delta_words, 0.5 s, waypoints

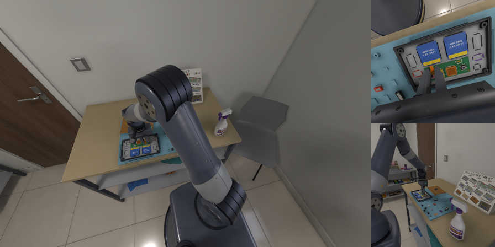R -228 628 385, 0 100 0, -97 0 -24, 11. Base. Camera 675, 0 77 63, 100 0 0

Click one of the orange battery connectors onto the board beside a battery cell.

R left 1 down 17 near 1 tipaway 0 close 11 B500500500
